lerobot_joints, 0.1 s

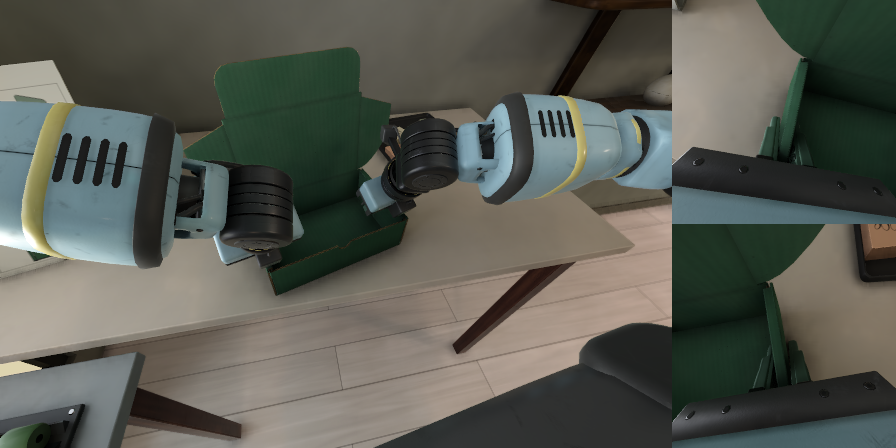R joints 130 50 -101 116 62 -69 62, 577 -210 21, 49 6 -87, 19 -98 4, 15. L joints 147 9 -116 107 74 -74 111, 535 22 28, 49 12 -86, 18 -98 -3, 13. Torso joints 255. Base. Head -17 48. Camera 233 -23 393, 64 -20 -74, -29 -96 0
{"right_j1.pos": 130.5, "right_j2.pos": 50.1, "right_j3.pos": -100.6, "right_j4.pos": 116.4, "right_j5.pos": 62.0, "right_j6.pos": -68.5, "right_j7.pos": 61.8, "right_grip.pos": 13, "left_j1.pos": 146.9, "left_j2.pos": 8.7, "left_j3.pos": -115.7, "left_j4.pos": 106.9, "left_j5.pos": 74.4, "left_j6.pos": -74.1, "left_j7.pos": 111.2, "left_grip.pos": 12, "t1.pos": 254.8, "forward.pos": 0.0, "left.pos": 0.0, "turn_left.pos": 0.0, "pan.pos": -17.1, "tilt.pos": 48.1}

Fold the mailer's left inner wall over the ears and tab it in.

{"right_j1.pos": 129.6, "right_j2.pos": 50.5, "right_j3.pos": -101.1, "right_j4.pos": 116.5, "right_j5.pos": 60.2, "right_j6.pos": -67.2, "right_j7.pos": 62.1, "right_grip.pos": 13, "left_j1.pos": 146.8, "left_j2.pos": 7.2, "left_j3.pos": -115.8, "left_j4.pos": 104.7, "left_j5.pos": 76.4, "left_j6.pos": -75.7, "left_j7.pos": 109.4, "left_grip.pos": 0, "t1.pos": 254.5, "forward.pos": 0.0, "left.pos": 0.0, "turn_left.pos": 0.0, "pan.pos": -17.1, "tilt.pos": 47.9}
